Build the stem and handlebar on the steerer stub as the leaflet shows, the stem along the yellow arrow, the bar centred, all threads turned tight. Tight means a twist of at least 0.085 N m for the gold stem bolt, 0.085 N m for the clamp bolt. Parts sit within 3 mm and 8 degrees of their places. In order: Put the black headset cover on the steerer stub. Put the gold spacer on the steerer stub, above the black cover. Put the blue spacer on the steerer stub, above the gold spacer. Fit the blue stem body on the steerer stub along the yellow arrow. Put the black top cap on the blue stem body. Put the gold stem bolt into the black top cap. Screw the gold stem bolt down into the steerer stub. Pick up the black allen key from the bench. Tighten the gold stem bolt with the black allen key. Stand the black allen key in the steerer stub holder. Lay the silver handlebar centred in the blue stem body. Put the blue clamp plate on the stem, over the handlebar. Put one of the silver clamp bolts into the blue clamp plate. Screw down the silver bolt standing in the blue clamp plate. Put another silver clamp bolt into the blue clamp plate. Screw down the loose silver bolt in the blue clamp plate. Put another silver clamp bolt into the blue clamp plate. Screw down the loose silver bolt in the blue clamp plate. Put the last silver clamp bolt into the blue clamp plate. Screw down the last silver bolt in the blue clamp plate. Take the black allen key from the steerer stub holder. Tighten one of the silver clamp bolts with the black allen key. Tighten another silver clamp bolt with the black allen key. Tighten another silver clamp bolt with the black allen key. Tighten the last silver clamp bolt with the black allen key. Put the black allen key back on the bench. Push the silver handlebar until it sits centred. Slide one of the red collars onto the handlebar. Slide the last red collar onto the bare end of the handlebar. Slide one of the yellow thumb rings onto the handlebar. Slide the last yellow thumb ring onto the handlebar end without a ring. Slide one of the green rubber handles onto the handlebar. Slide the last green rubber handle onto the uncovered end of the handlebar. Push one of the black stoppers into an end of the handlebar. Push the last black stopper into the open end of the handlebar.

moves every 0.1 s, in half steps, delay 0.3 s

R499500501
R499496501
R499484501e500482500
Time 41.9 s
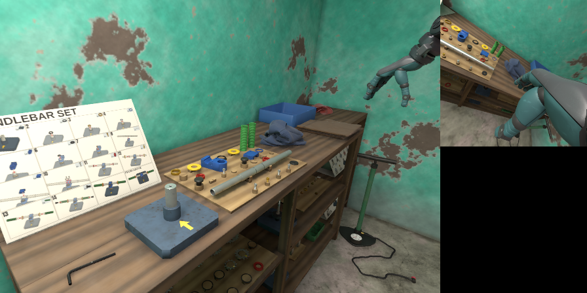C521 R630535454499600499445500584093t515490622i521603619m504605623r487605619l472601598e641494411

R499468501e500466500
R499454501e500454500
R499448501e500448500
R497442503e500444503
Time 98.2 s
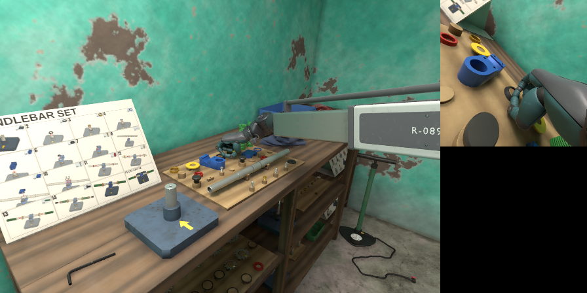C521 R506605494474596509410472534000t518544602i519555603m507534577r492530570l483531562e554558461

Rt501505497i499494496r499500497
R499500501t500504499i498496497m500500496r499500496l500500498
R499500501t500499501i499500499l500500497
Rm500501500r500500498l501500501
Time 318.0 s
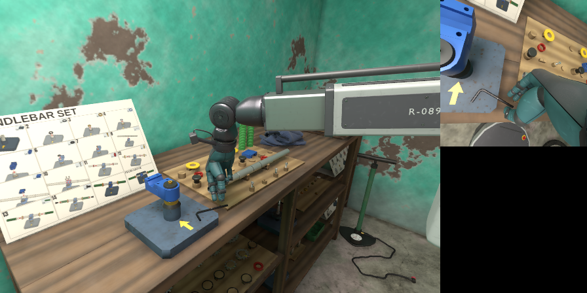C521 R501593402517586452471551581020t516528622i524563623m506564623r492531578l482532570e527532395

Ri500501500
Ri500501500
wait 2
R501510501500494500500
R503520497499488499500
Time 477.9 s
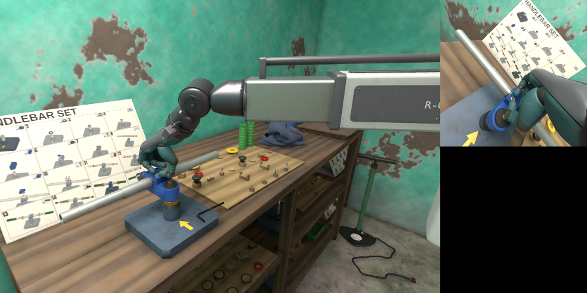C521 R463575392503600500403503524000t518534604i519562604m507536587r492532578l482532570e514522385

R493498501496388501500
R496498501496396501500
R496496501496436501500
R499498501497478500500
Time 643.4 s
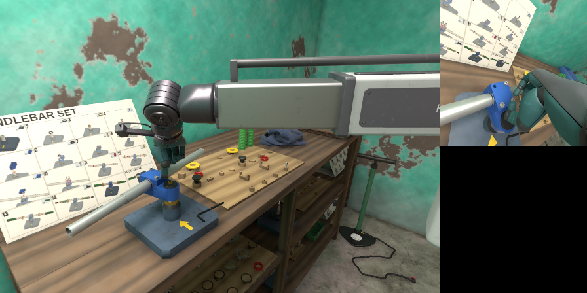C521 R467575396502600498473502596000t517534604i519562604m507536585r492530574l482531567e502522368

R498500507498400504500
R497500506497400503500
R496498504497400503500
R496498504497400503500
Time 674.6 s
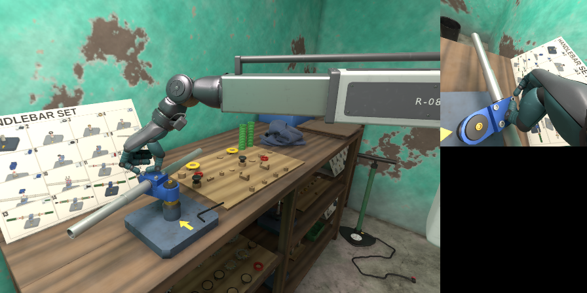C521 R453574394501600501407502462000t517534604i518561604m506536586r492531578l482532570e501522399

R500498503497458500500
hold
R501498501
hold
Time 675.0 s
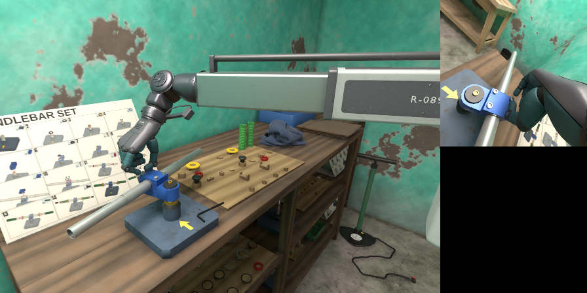C521 R453574394500600500444500417000t517534604i518562604m506536586r492531578l482532570e489522410

hold
Rt500502500i500498500
Rt500505500i501495499
hold
Ri501495499
Rt500498500i500495499
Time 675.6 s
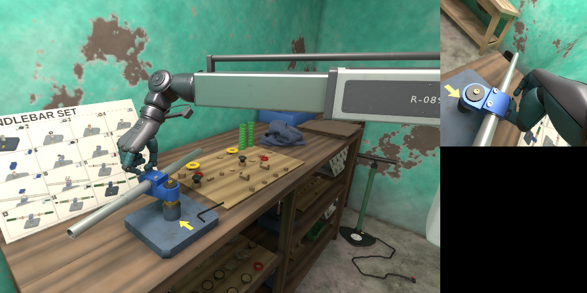C521 R453574394501600499445500417000t517535604i518561604m506536586r492531578l482532570e488522410

Ri500499499
Rt501502498i501497498m500499498r500499498l501500499
Rt501506497i501496497m500498496r500499496l502499496
R501500504500508500500m500498496
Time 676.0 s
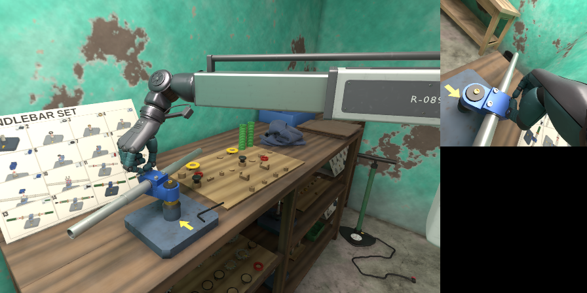C521 R453574394501600499445500417000t517537604i519555603m506536586r492531578l482532570e488522410

R503500503500546500500m500498496r500499496l502499496
R503500503500586500500m500498496r500499496l501499496
R503500503500606500500i501495497m500499496r500499496l501499496
R504500502501610501500m500499496r500499496l501499496
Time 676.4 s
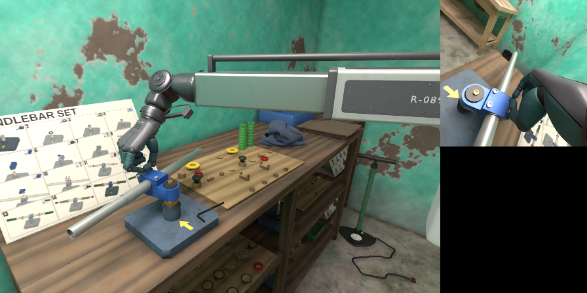C521 R453574394501600499433500426000t518538603i520555603m506534582r492530575l483531566e492522408

R504500502501608501500m500499496r500499496l501500496
R503500500501608501500m500499496r500499496
R503500500503610500500m501499496r500499496l500500498
R501502499503610500500m501499496r500499496l500500498
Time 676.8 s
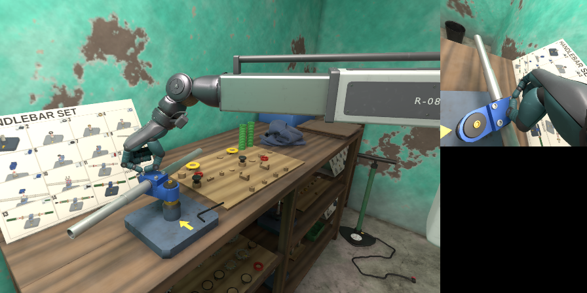C521 R453574395502600499401502488000t518538604i520555603m506533578r492529571l484530561e502522397

R501502499503608500500
R499500499503608500500m500500497r500500497l500501499
R499500499501610499500
R497502500501610499500
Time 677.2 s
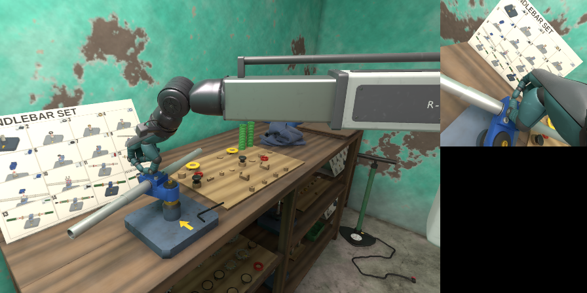C521 R455574394501600498431502572000t518538604i520555603m507531573r492528566l484530558e501522374

R497502500503610497500m500501499r500501498
R499500501502610496500
R496500501500610497500
R496500501500602497500t501503498i500496498
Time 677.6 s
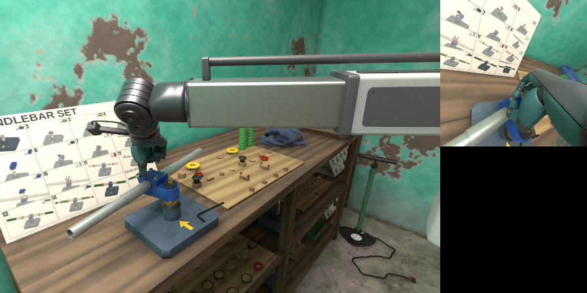C521 R455574393500600499507501600000t517538604i520555603m507532571r492528565l483531557e482522364

R497500503500564497500t500501499i500499499r500500499
Rt500499500i501500500r500500501
Ri500501500
Rt500498500i500501500
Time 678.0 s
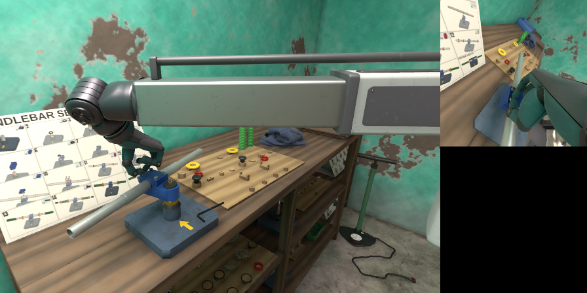C521 R454574393500600499568500573000t517538604i519555603m507533570r493529564l483531557e463522368

Rt500497500i499504501m500500504r500500502l500500502
Rt501495501i499506501m499501510r499500505l500499505
Rt501497500m499502511r499502509l499500509
Rt500499500m499502510l500500505
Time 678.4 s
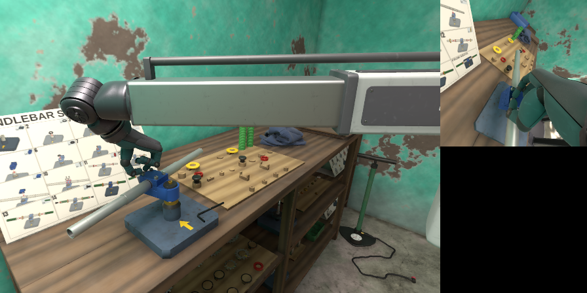C521 R454574393501600499569500572000t517536604i520557603m507533571r493529566l483531557e462522369

Rt500501500m500502507r499502506l500501503
R501500501500494500500m500501503r500501504l500502506
R503500503500454500500m500501503
R503500503500414500500m500501502
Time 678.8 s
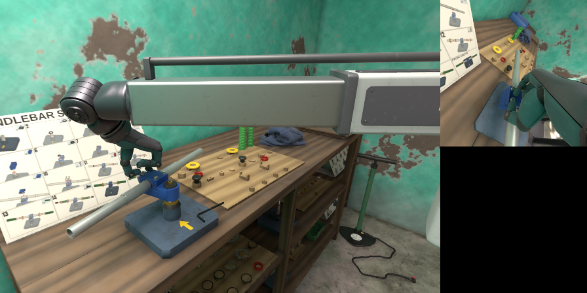C521 R454574393501600499569500572000t517534604i519562604m506534583r492531575l483531564e462522369

R504498504500394500500
R503498506499390501500m500501501
R503498506499390501500l500500501
R501500504500390503500
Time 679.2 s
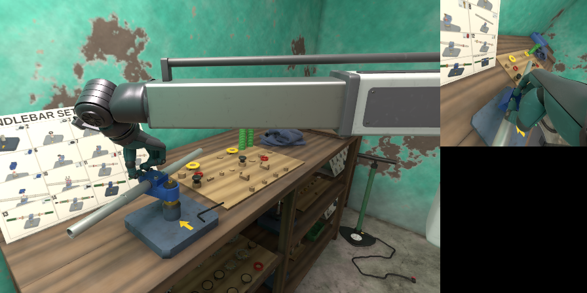C521 R454575394502600499522501598000t517534604i519562604m506536586r492531578l482533570e476522364

R500500506500390503500
R500498506498390504500
R500498506498392504500
R498498507498392504500
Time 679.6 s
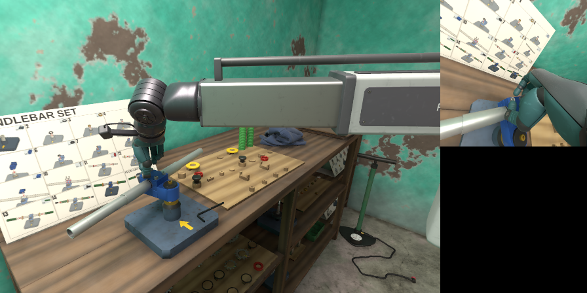C521 R454575394503600499451502587000t517534604i519562604m506536587r492531578l482532570e493522368

R496496507497390503500
R496496507497390503500
R494498505497390503500
R494498503496390501500
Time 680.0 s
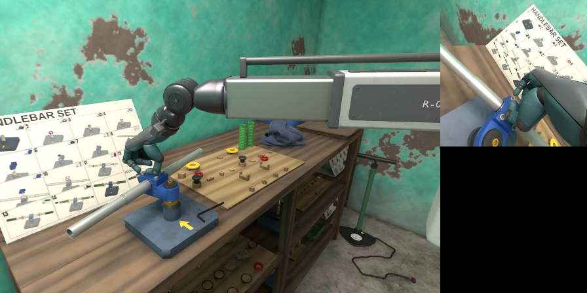C521 R454575395502600500401502513000t517534604i519562604m506536587r492531578l482532570e505522388

R494498500496390501500
R494496500496398501500
R496496501497436500500
hold
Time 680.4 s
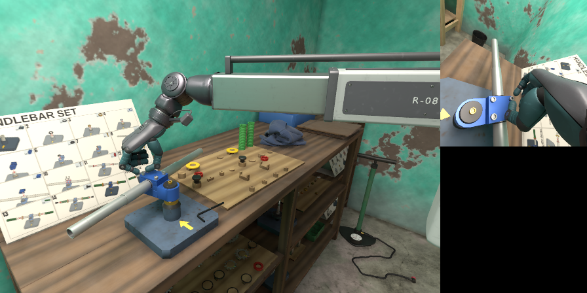C521 R453575395501600501424501436000t517534604i519562604m506536587r492531578l482532570e494522406

hold
hold
R504500499
R507500496t500502500i500499500
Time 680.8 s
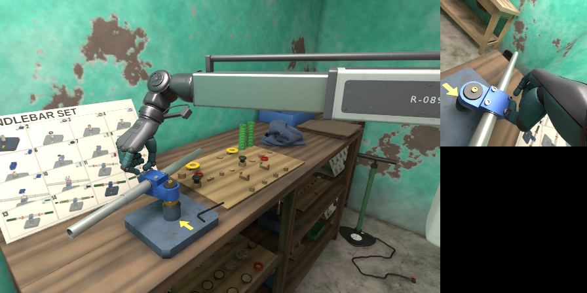C521 R452574395500600500444500417000t517534604i519562604m506536587r492531578l482532570e487522411

Rt500505500i500496499
hold
Ri500496499
Rt500498499i501496499
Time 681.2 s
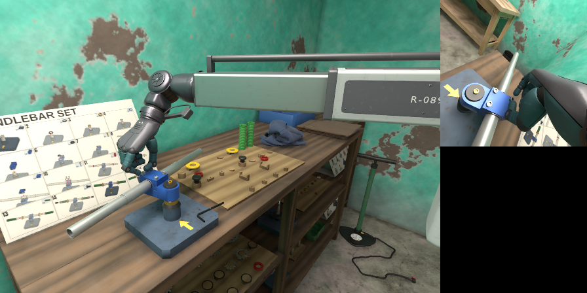C521 R453574394501600499444500417000t517536604i519561604m506536587r492531578l482532570e488522410

Ri501496499
Rt500497500i501496500
Rt500501500i500499500
Rt500505498i500498498m500499497r500499497l501499498
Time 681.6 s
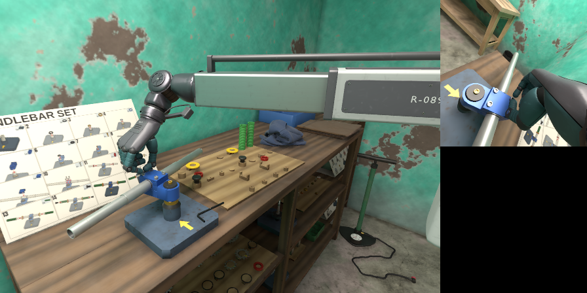C521 R453574394501600499444500417000t517536604i520556603m506536587r492531578l482532570e488522410

Ri500498498m500498496r500499496l501499496
R503500503499506499500t501505498i501497498m500498496r500499496
R503500503499544499500t501505498i501496498m500498496r500499496l501499496
R503500503500586500500m500498496r500499496l501500496
R504500504501606501500m500499496r500499496
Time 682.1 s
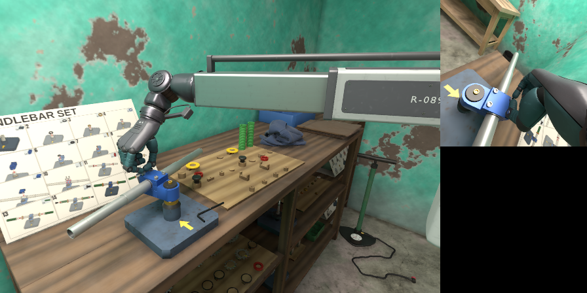C521 R453574394501600499444500417000t517538604i520555602m506535584r492530576l482531567e489522410

R504500502501610501500m500499496r500499496l501500496
R504500502501610501500m500499496r500499496l501500496
R503502500503610500500m500499496r500499496
R503502500503608500500m500499496r500499496l500500497
